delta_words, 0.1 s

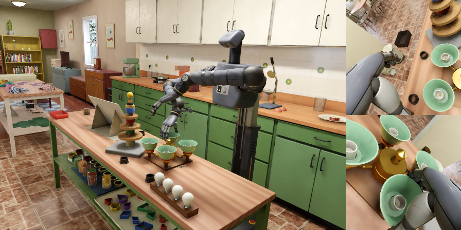R 7 551 1544, 1 100 0, -55 0 -83, 96, tips 15 -15 121, 21 111 121, 4 98 125, -13 99 121, -28 99 105. L -20 346 1304, 0 100 0, 99 0 -15, 96, tips 15 22 117, 21 -116 118, 4 -117 119, -12 -117 116, -28 -112 97. Base. Camera 663, 1 26 97, 100 -3 0

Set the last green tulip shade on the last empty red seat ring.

R down 5 close 6t501502501i500499501m500496501r500500500l500501500 L right 0t501500500i500500500m500500500r500500500l500498498 B500500500
